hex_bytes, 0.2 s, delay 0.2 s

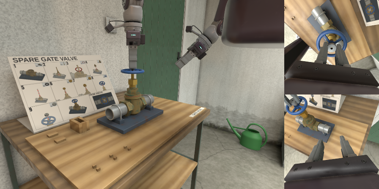R 169 62 758, -70 71 9, 13 -1 99, 48. L -36 58 657, 0 100 0, -10 0 99, 25. Base. Camera 297, 0 26 96, 100 -2 0

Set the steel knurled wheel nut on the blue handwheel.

8008008008008008007DF8008008008017FF998DD8800800800
